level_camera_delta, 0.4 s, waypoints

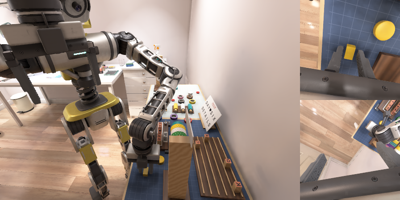R -180 116 267, 0 100 0, 78 0 63, 110. L -44 502 321, 0 100 0, 99 0 -11, 31. Base. Camera 526, -3 51 86, 100 5 0

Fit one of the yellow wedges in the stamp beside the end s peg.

L500500500500500500469 B499500500
